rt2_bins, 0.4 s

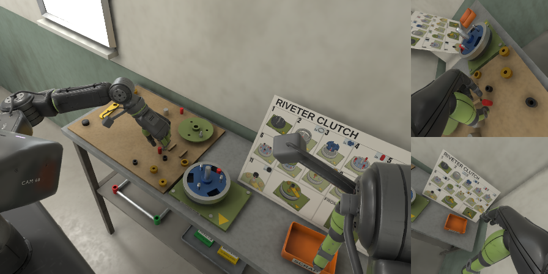R 357 -338 382, 0 0 -100, 100 0 0, 96, tips 15 -12 123, 21 106 124, 4 106 125, -13 107 122, -28 104 102. L 478 210 51, 16 4 -99, -25 97 0, 13, tips 15 -27 124, 15 -67 126, 7 -43 74, -10 -40 65, -21 -39 59. Base. Camera 79 -305 736, 56 44 -70, 67 -74 7

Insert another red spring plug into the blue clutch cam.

0 128 128 128 128 128 128 0 128 128 128 128 128 128 128 128 128 128 128 128 128 128 128 128 128 120 128 128 128 222 128 128 128 128 128 128 128 128 128 128 128 128 128 128 128 128 128 128
